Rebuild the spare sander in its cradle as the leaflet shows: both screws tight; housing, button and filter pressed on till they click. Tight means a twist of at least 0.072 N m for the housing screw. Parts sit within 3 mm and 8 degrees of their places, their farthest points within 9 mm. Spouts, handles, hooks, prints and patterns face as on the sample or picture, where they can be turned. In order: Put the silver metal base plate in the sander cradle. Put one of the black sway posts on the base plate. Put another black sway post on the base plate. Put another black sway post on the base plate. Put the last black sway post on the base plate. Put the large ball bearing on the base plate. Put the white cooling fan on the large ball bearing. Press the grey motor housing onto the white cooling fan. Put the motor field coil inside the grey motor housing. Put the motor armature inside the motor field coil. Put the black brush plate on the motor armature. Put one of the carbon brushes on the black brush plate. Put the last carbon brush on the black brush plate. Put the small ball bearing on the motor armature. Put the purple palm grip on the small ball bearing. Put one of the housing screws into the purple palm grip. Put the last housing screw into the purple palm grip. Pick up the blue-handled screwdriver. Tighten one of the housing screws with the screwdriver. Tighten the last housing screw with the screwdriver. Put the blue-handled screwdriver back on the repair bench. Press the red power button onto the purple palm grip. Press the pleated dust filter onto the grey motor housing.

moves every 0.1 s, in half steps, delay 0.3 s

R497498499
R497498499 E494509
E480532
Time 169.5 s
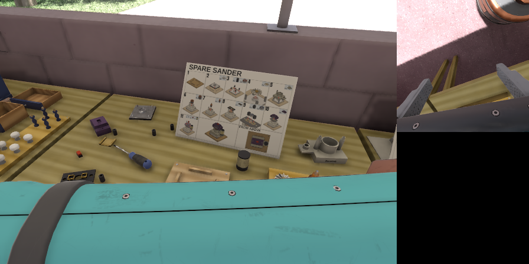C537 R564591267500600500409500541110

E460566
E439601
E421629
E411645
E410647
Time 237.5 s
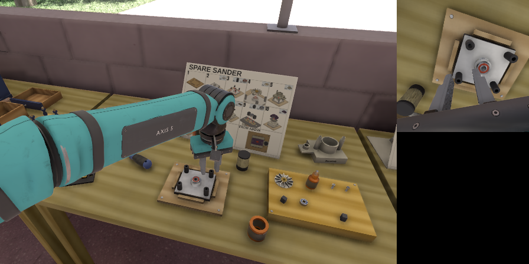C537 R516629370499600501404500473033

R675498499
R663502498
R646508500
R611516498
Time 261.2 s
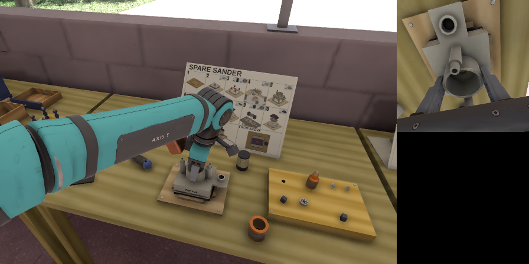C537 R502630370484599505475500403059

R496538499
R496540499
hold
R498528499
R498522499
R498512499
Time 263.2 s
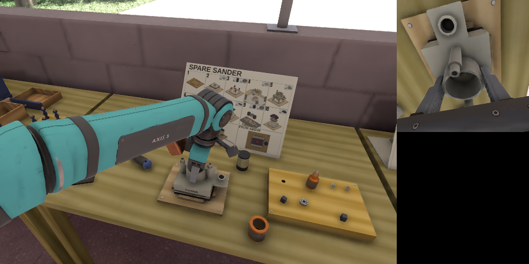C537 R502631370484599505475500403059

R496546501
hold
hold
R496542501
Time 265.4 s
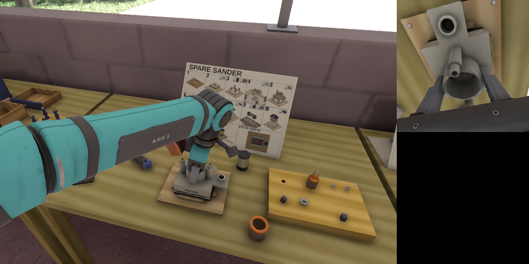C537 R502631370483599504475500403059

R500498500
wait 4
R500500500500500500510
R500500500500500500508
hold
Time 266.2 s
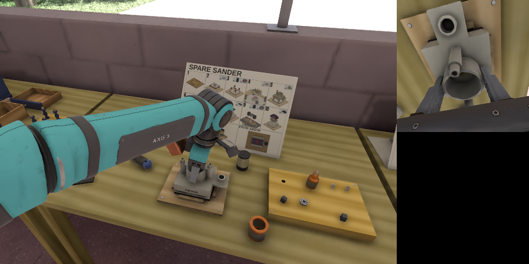C537 R502631370483599504475500403059

hold
hold
R498488499
R498474499
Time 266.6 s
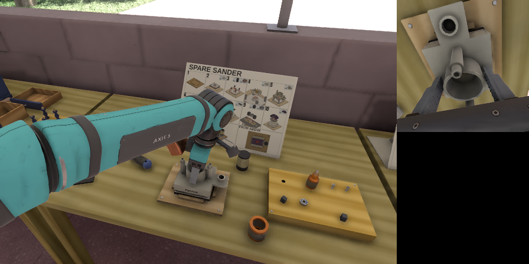C537 R502631371483599504475500403067

R498448499
R499420498
R504412493500502500500
R511420485499504498500
R533446467497512497500
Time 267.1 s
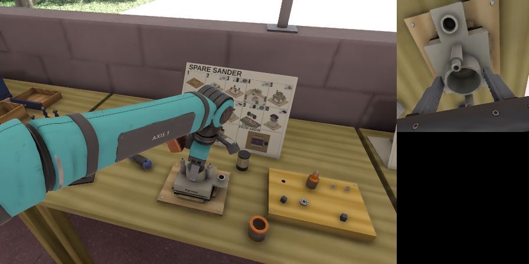C537 R502627371483599504475500403067

R557470443496520493500
R586488416493532491500
R609498393492540488503
R624514379491546486500
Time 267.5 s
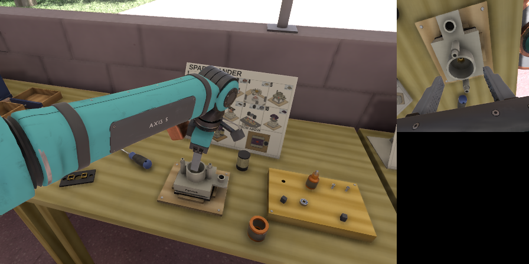C537 R505616368484599504472500404067

R633534372491548484500
R629560378493546486500
R620582384494544485500
R596580406494536487500
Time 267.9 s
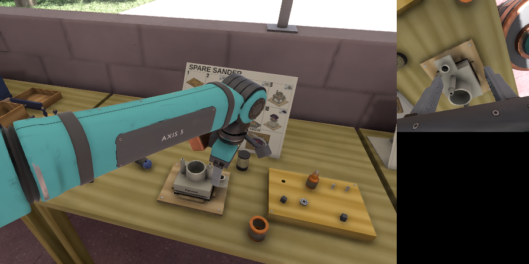C537 R522616352491600503452498412070

R569568429496526491500
R542542457496516493500
hold
hold
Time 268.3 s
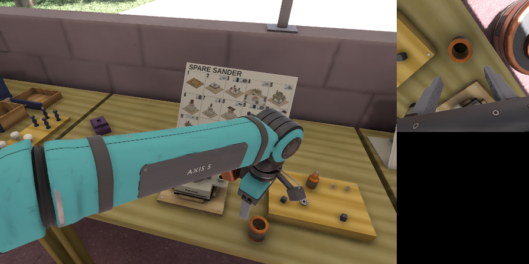C537 R540628335498600501434499425070

hold
hold
R499508499
R500518497
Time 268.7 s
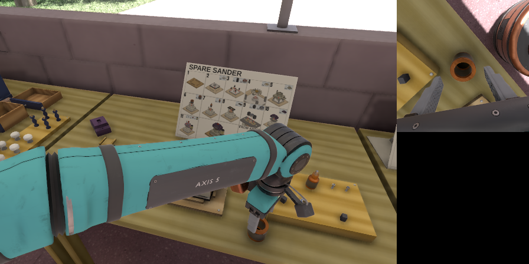C537 R544632331500600500430500429070

R500528497
R499530499
R499530499
R497526500
R497518500
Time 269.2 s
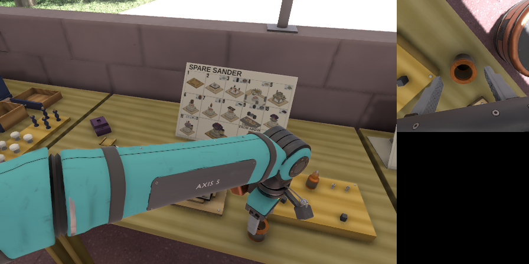C537 R544634331500600500430500429070

R497510500
hold
R497500497500500500460
R497498497500500500460
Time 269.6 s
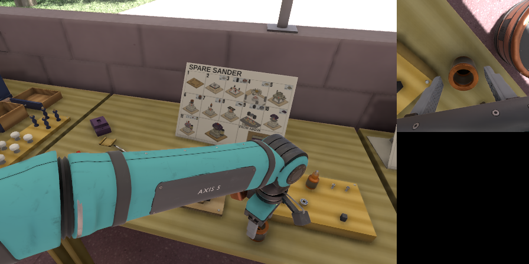C537 R544639331500600500430500429070

R499498499500500500460
R497498500500500500490
R497498500500500500490
R497498500500500500490
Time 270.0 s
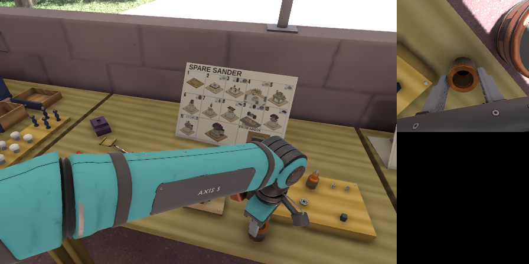C537 R544639331500600500430500429048

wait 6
R497484500
R494468503
R481438515
R461412532
R434390559
R410378582
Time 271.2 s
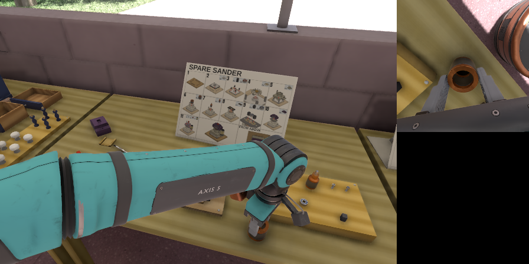C537 R544638331500600500430500429048

R390376602
R379380613
R373398619
R372420618
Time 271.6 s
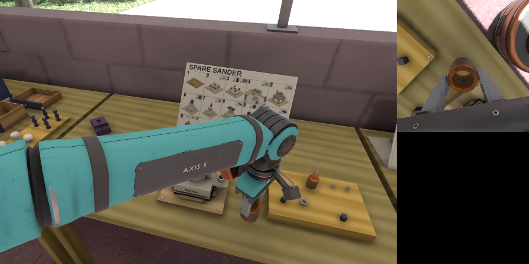C537 R536624339500600500430500429048

R381454611
R397484595
R423516570
R447540546
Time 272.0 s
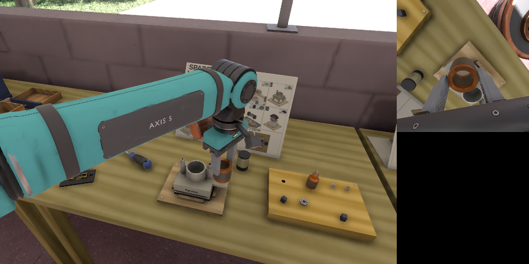C537 R515606359501600500430500429048

R471548525
R487544510
R494528503
hold
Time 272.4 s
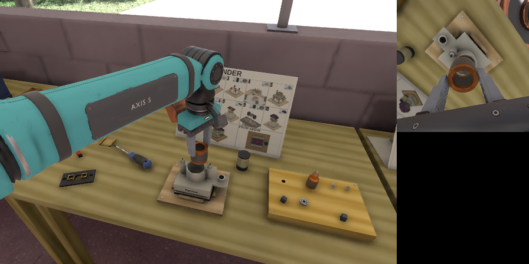C537 R504608370500600500430500429048

hold
hold
hold
R501498496
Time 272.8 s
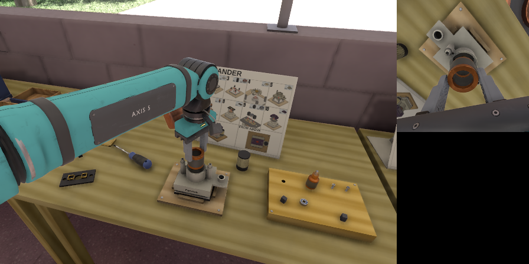C537 R502614371500600500430500429048

R501500493
R501504493
R500506492
R500508494
R499508496
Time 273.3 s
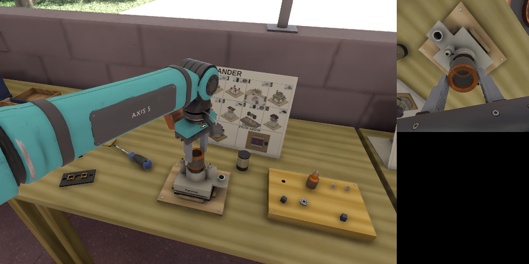C537 R503614371500600500430500429048

R499508499
R499506499
hold
R499500499
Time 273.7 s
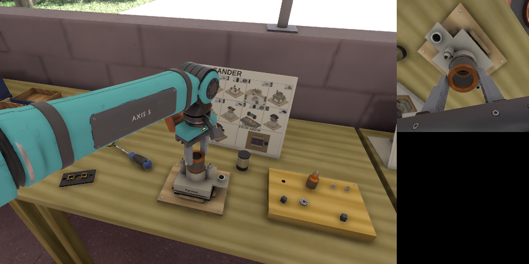C537 R503616370500600500430500429048

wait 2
R499504499
R499510499
R499522499
R499532499
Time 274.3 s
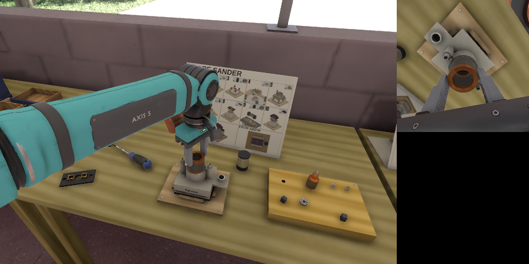C537 R503617370500600500430500429048

R499542499
R499546499
R499540499
R499530499
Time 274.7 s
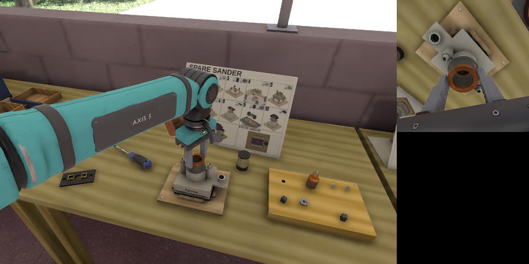C537 R503620370500600500430500429048

R499516499
R499504499
R499500499
hold
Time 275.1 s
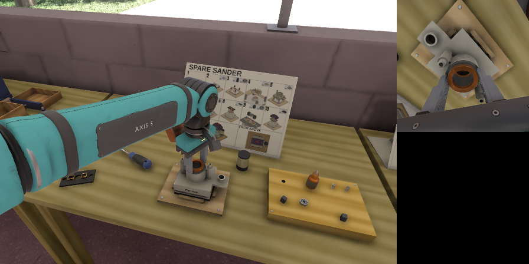C537 R503625370500600500430500429048

hold
R499502499501500499510
R499502499501500499508
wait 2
R499500499
R499490499
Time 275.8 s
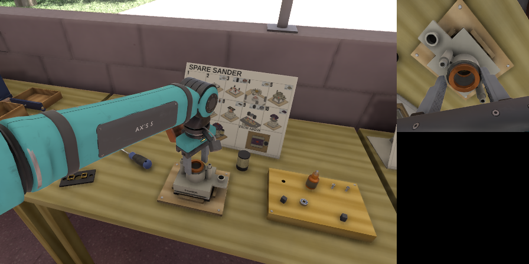C537 R503625370500600500430500429058

R500474497
R501452499
R507434496
R527440496
R555456496
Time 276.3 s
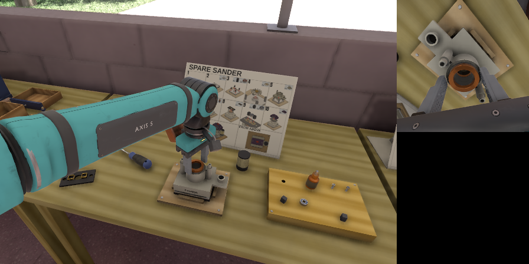C537 R503624370500600500430500429056

R593478495
R627490493500500500482
R653496490
R668498489
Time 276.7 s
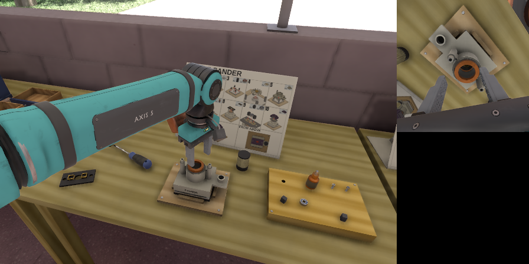C537 R506615370501600501430501429056

R674498489
R677498489
R677498489
R677498489499500499500
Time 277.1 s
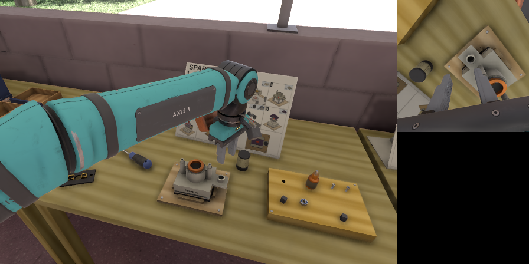C537 R527614369500600501430501429038

R677498489
R674498489
R663502489
R644508490
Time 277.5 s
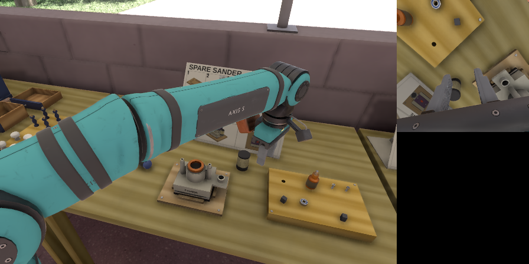C537 R555614367500600501430500429038

R610516493
R576522495
R541516496
R518508499
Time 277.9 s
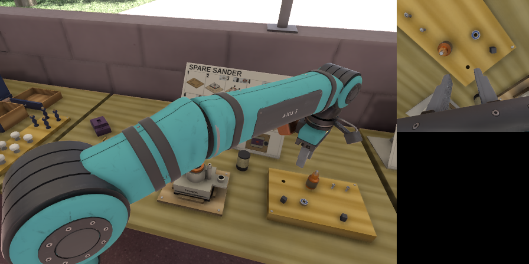C537 R582615366500600500430500429038

hold
hold
hold
hold
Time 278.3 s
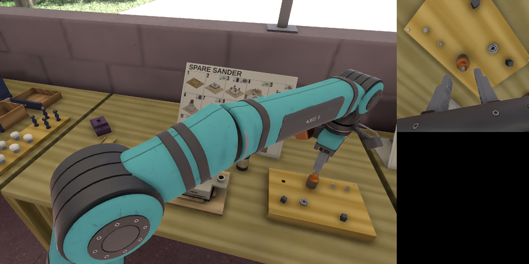C537 R592618365500600500430500429038

hold
hold
R496496499
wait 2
R493506499
R493516499
R493524499
R494526500
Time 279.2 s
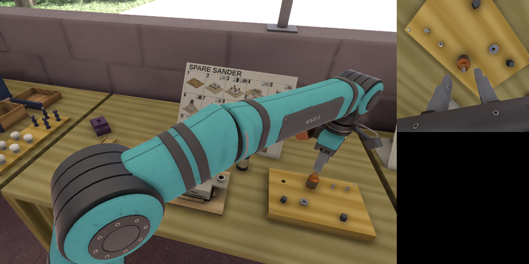C537 R592618365500600500430500429038

R497532500
R497540500
R499540499
R499532499
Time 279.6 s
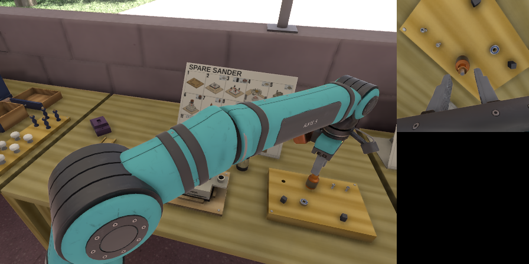C537 R591622365500600500430500429038

R496520499
hold
R496500499500500500500
R499496499500500500462
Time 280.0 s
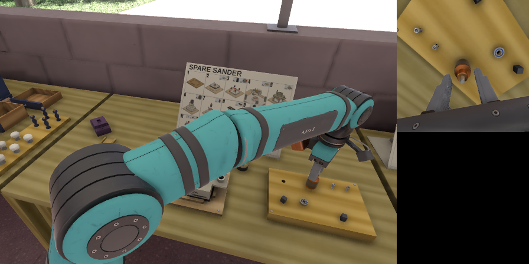C537 R591628365500600500430500429038

R499496499
hold
hold
hold
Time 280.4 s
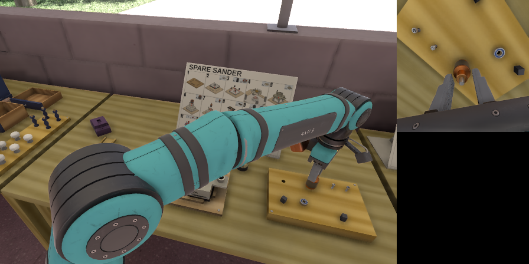C537 R591629365500600500430500429021

hold
R497484500
R497466500
R490432498
R477404500
R448382501
R412372505
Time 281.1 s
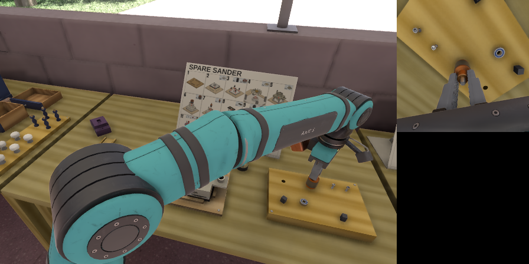C537 R591628365500600500430500429017

R373372507
R343382508
R322408509
R313438509
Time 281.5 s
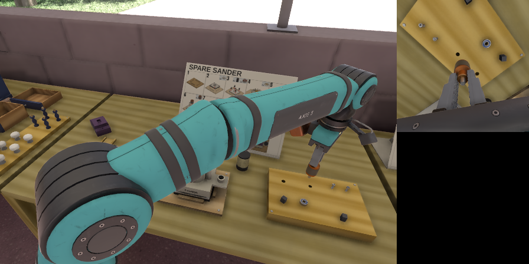C537 R586613366500600500430500428017

R310466509
R310486509
R312494510
R312498511
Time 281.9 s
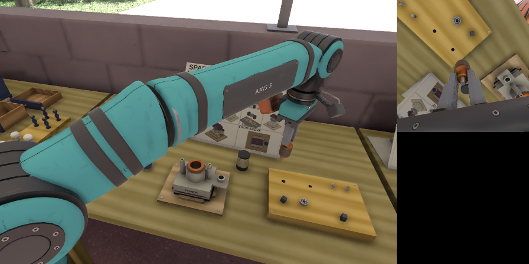C537 R560597367501600500430500429017

R315498511
R325500509
R350508507
R384522504
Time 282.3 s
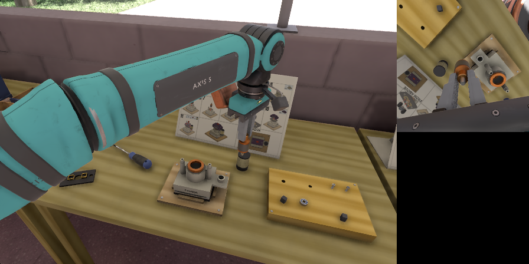C537 R531595369501600500430500429017

R428546503
R460566502
R483566500
R493554498
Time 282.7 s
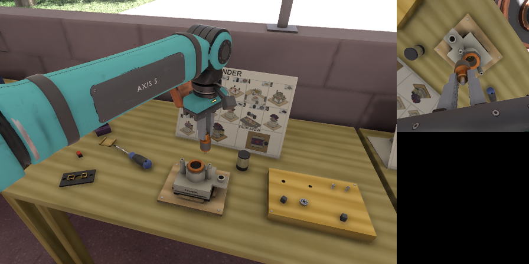C537 R506596371501600500430500428017

R497532497
hold
hold
hold
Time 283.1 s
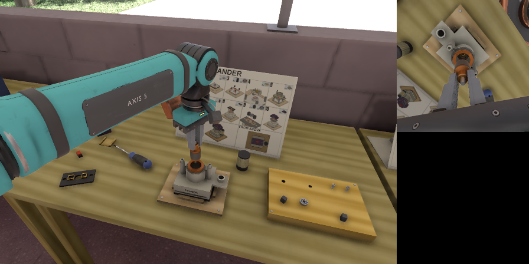C537 R502606371500600500430500429017

hold
hold
hold
R501496499
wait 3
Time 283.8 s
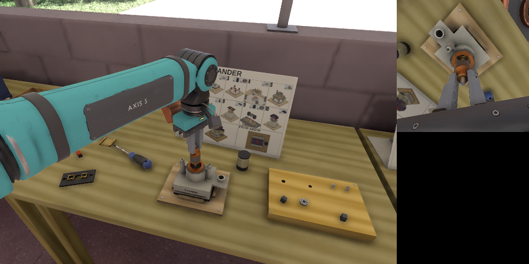C537 R502608371500600500430500429017

R499498499
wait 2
R499500496
R500502494
R499504493499500501500
R499506493
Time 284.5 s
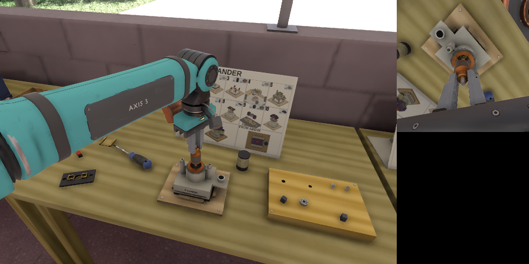C537 R502609371500600500430500429017

R499508496
R499510496
R499512499
R499514499
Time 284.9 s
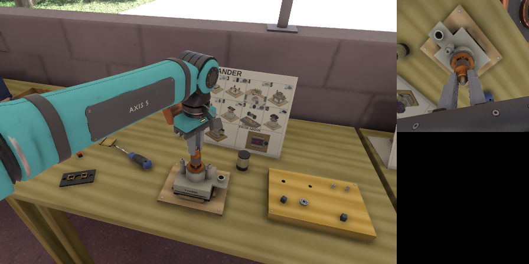C537 R502610370499600499430499429017

R499522499
R499530499
R499538499
R499540499
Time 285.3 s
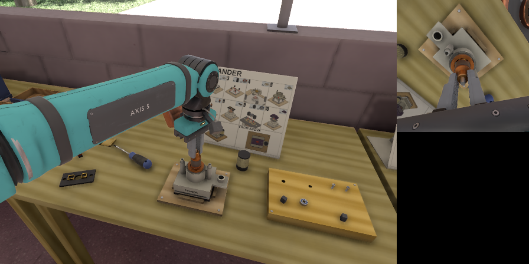C537 R502612370499600499430499429017

R499534499
R499524499
hold
R499504499
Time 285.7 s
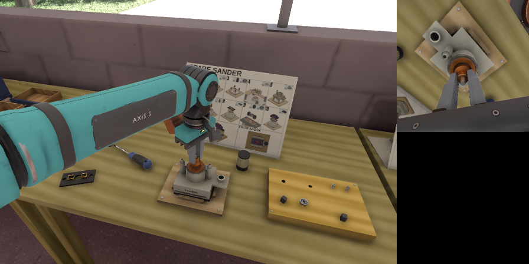C537 R502618370499600499430499429017

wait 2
R499502499
R499506499
R499512499
R499518499
R499522499
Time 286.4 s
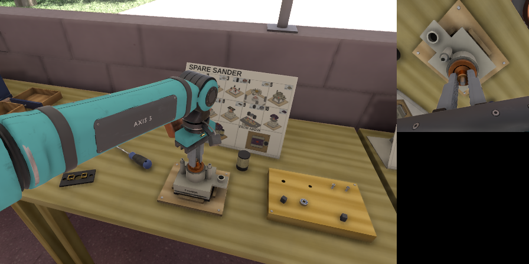C537 R502621370499600499430499429017

R499522499
R499514499
R499510499
R499506499
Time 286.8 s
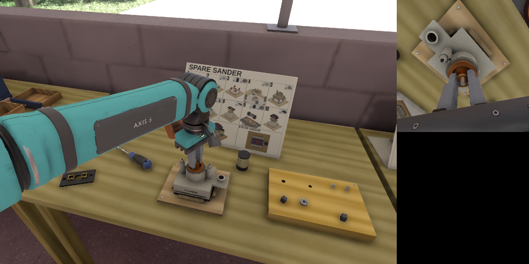C537 R502622370500600499430499429017

R499502499
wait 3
R499502499500500500510
R499502499500500500509
hold
hold
